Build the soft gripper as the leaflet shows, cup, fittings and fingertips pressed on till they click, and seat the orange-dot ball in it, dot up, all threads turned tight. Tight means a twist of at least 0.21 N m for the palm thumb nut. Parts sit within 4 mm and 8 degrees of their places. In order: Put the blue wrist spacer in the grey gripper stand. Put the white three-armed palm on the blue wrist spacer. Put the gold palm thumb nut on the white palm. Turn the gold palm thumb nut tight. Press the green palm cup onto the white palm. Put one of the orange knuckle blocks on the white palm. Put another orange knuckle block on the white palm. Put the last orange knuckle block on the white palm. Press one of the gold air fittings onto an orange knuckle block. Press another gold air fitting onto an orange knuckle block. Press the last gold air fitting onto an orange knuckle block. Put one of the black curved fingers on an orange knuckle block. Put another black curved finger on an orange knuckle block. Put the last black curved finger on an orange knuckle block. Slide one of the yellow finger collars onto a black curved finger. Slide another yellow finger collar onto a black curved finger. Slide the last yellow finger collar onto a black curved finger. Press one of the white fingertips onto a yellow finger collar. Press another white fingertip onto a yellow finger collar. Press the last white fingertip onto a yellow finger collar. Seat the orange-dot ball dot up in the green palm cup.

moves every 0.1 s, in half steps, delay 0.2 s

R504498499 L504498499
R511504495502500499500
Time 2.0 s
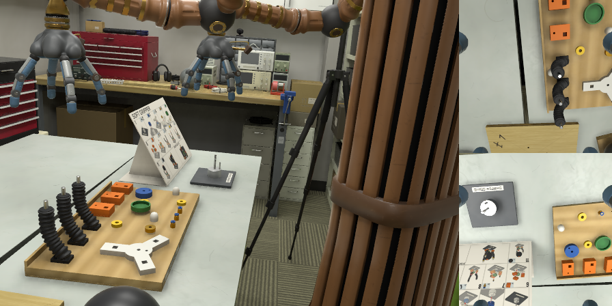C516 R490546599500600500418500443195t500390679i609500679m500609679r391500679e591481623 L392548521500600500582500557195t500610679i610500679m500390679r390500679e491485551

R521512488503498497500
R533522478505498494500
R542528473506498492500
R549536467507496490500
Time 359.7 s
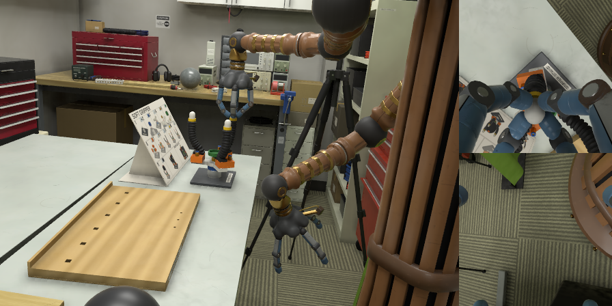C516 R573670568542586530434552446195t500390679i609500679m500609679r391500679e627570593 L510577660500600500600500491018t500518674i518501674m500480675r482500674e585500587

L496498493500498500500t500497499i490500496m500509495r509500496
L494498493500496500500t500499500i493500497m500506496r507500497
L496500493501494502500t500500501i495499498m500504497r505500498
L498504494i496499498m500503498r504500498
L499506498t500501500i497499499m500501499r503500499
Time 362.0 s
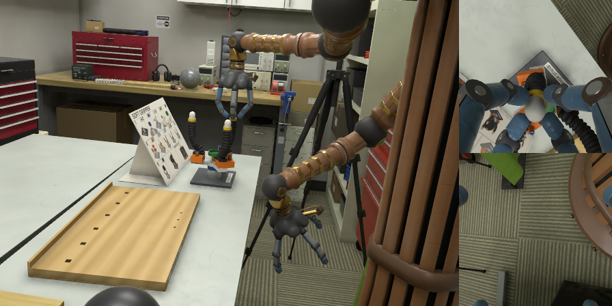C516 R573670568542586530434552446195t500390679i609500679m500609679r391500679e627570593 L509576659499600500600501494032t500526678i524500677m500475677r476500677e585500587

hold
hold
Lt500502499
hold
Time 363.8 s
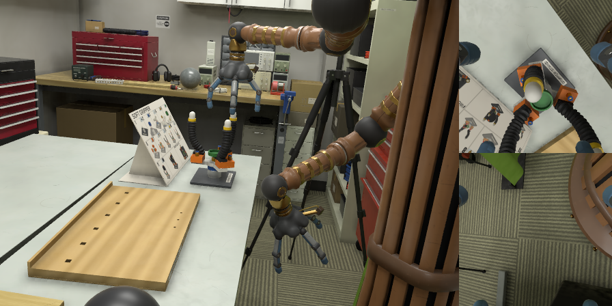C516 R573670568542585530434552446195t500390679i609500679m500609679r391500679e627570593 L509568658500600500600500495168t500594679i594500679m500406679r407500679e586495587

L471458379494492487500e499480502
L468482366492492486500e491474505
L465502362492492486500e483464507
L465512362492492486500e473478508
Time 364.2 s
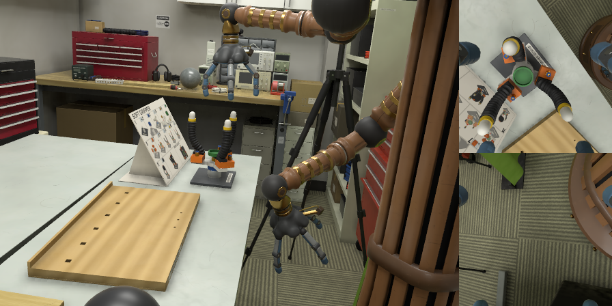C516 R573670568542585530434552446195t500390679i609500679m500609679r391500679e627570593 L504551639509600499600491500168t500594679i594500679m500406679r407500679e589487587

L466518360492492488500e465468510
L466524360490492488500e455476511
L466524362490492486500e445502512
L466524362490492486500e439520511
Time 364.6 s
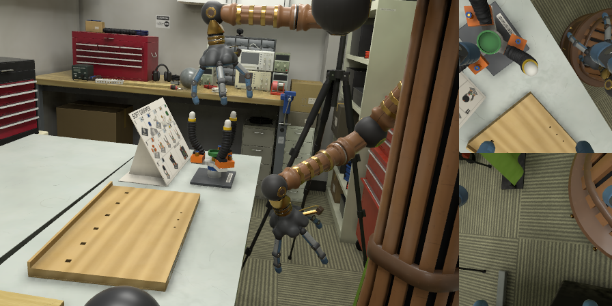C516 R572670568542585530434552446195t500390679i609500679m500609679r391500679e627570593 L497553609519598496598481506168t500594679i594500679m500406679r407500679e586479589

L466526362490492488500e429500512
L466526362492492488500e411482509
L466524360492492488500e406496506
L466524360490492488500e403520503
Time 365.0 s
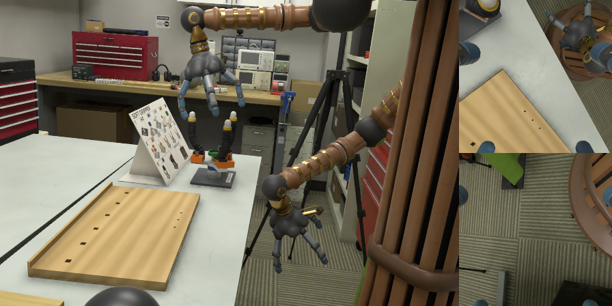C516 R572670568542585530434552446195t500390679i609500679m500609679r391500679e627570593 L490558579529595493595472513168t500594679i594500679m500406679r407500679e573478591

L466526362490494488500e399534498
L477518398491496490500
L492506452494498495500
hold
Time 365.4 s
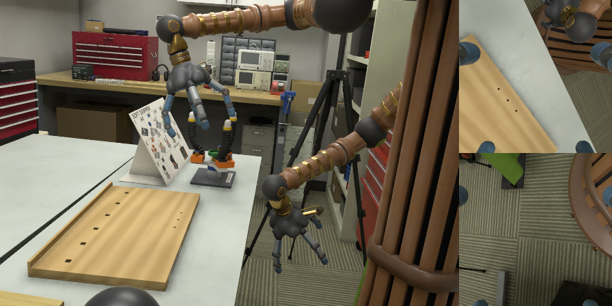C516 R572670568542586530434552446195t500390679i609500679m500609679r391500679e627571593 L483564549539592491591464520168t500594679i594500679m500406679r407500679e552480592

hold
hold
L499500498
L496502485
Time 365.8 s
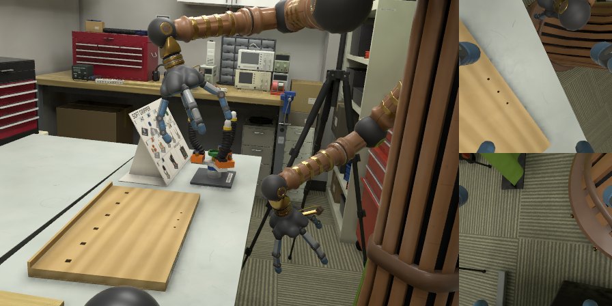C516 R572670568542585530434552446195t500390679i609500679m500609679r391500679e627570593 L482565543541591489590462522168t500594679i594500679m500406679r407500679e547481591

L486510435496496495500
L474518387493494490500
L467524364492492488500e381542470
L466524362492492488500e379536462
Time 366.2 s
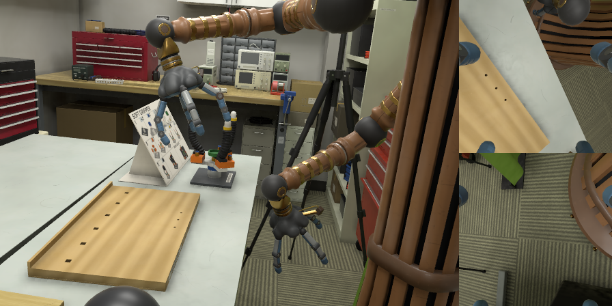C516 R573670568542586530434552446195t500390679i609500679m500609679r391500679e627570593 L480566537542590488589461523168t500594679i594500679m500406679r407500679e542484590

L469522363492494488500
L471522365493494490500
L470522365491494490500
L470522365489494491500e395548426
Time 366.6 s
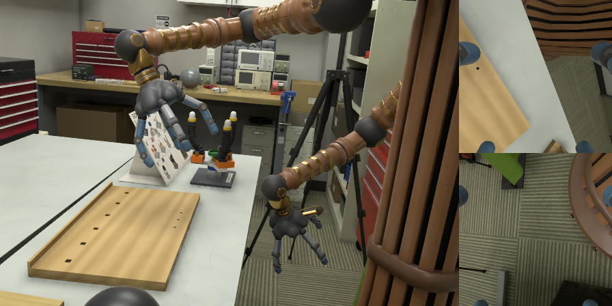C516 R572670568542585530434552446195t500390679i609500679m500609679r391500679e627570593 L473571507552584486583454530168t500594679i594500679m500406679r407500679e515492582

L470524365489494491500e402546420
L470524365491494490500e408548412
L470524365491496490500e414548404
L469522363489496491500e421544398
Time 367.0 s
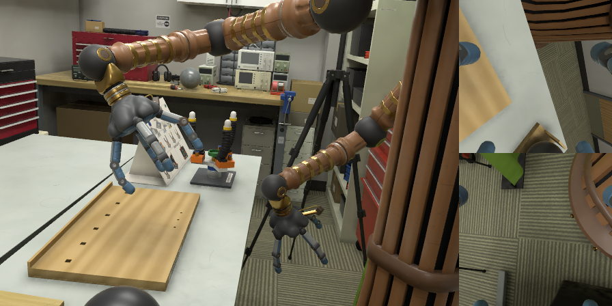C516 R572670568542586530434552446195t500390679i609500679m500609679r391500679e627570593 L466576477560578484577449538168t500594679i594500679m500406679r407500679e491503565

L470522365489496491500e429546391
L470524365489496491500e436542385
L470528365489496491500e442538379
L470532367489496491500e451536373
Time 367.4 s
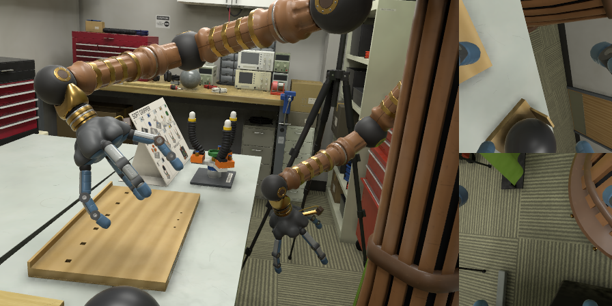C516 R572670568542586530434552446195t500390679i609500679m500609679r391500679e627570593 L459581447568571483570444545168t500594679i594500679m500406679r407500679e472513542

L472540373490496493500e462536369
L473546383490498493500e473534370
L478552400490498495500
L481554420493500496500
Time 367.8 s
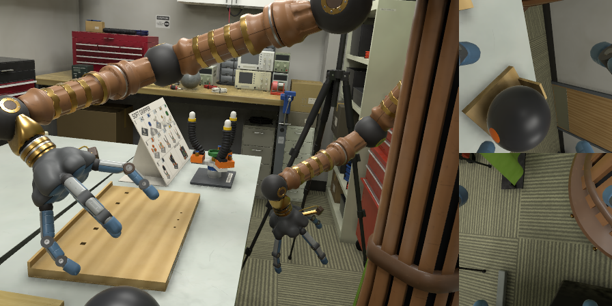C516 R572670568542585530434552446195t500390679i609500679m500609679r391500679e628570593 L452589418575563481562442552168t500594679i594500679m500406679r407500679e461521512

L486552437493500496500
L488544451493500498500
L493534467
L494522479498500501500
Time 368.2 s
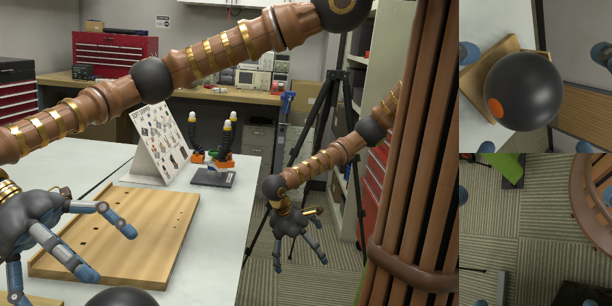C516 R572670568542585530434552446195t500390679i609500679m500609679r391500679e628570593 L448599401579558480558440556168t500594679i594500679m500406679r407500679e459528487

L497510490
hold
hold
hold
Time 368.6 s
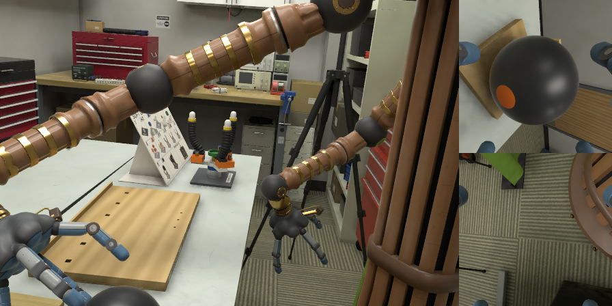C516 R572670568542585530434552446195t500390679i609500679m500609679r391500679e628570593 L446606394581555479556441558168t500594679i594500679m500406679r407500679e460530477

hold
hold
L504498501
hold
hold
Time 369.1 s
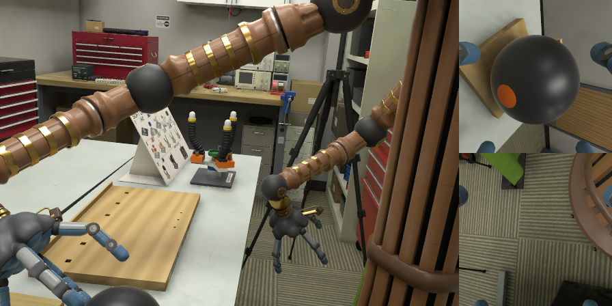C516 R572670568542585530434552446195t500390679i609500679m500609679r391500679e627570593 L446606394580556479556441558168t500594679i594500679m500406679r407500679e460530477

L506498498
L516504497
L526512497501502502500e502506514
L536520494501502504500
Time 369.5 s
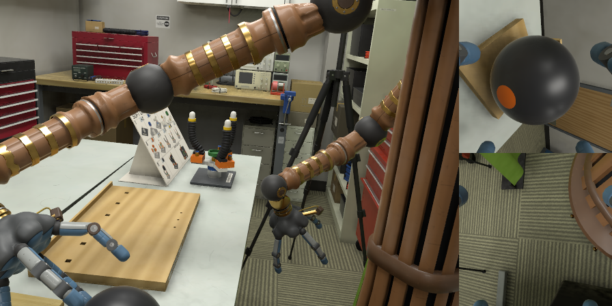C516 R572670568542585530434552446195t500390679i609500679m500609679r391500679e627570593 L447606394580556479556441558168t500594679i594500679m500406679r407500679e460530478

L541522492499502504500
L543524492
L537522491
L529518492
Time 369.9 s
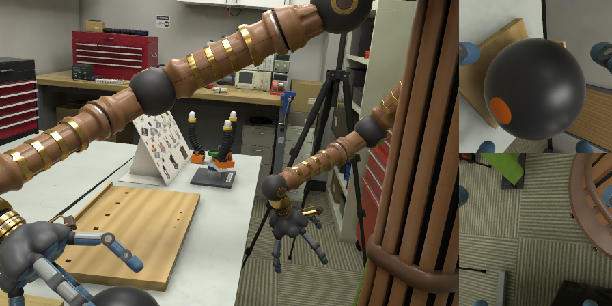C516 R572670568542585530434552446195t500390679i609500679m500609679r391500679e628570593 L452610393579557478558442557168t500594679i594500679m500406679r407500679e461533483

L521514494
L513506496
hold
hold
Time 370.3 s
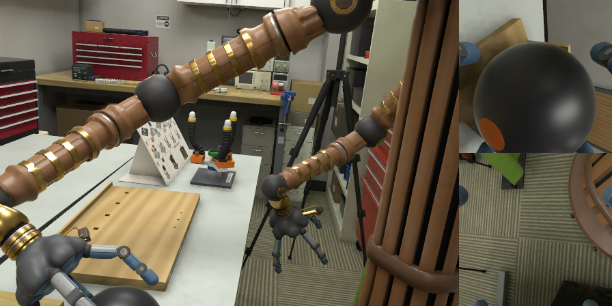C516 R572670568542585530434552446195t500390679i609500679m500609679r391500679e627570593 L459615391579558477559443557168t500594679i594500679m500406679r407500679e463536484

hold
Lt500492500i494500500m500505500r505500500
Lt500487500i489500500m500511500r510500500
Lt500488500i488500500m500512500r511500500
Li488500500m500512500r511500500
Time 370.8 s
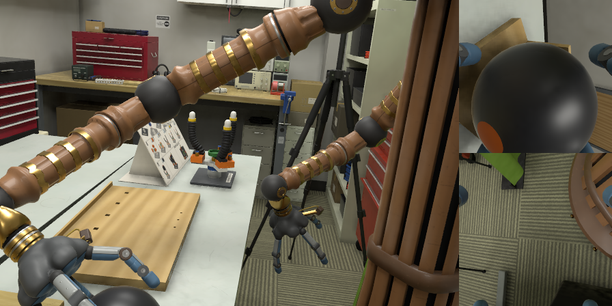C516 R572670568542585530434552446195t500390679i609500679m500609679r391500679e627570593 L460615391579558477559443557161t500589679i591500679m500409679r409500679e463537484

Lt500499500i495500500m500505500r504500500
Lt500509500i501500500m500499500r499500500
L504498499t500503500i493500500m500507500r506500500
Lt500496500i485500500m500514500r514500500
Lt500488501i479500500m500520500r519500500
hold
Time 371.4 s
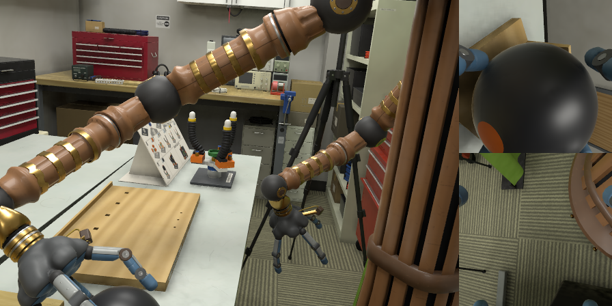C516 R572670568542585530434552446195t500390679i609500679m500609679r391500679e627570593 L460615391579558477558443557150t500587679i583500679m500418679r418500679e463537484

Lt500493500r518499499
hold
Lr518498499
hold
L504496501
L504492501
L500486500
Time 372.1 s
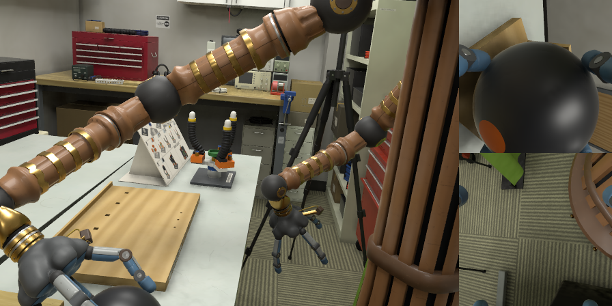C516 R572670568542585530434552446195t500390679i609500679m500609679r391500679e627570593 L460615391579558477559443557142t500583679i582501679m500421679r420501679e463537484

L496480499
L498470499502500499500
L500456500502500501500e488478508
L502442508503500503500e484468525
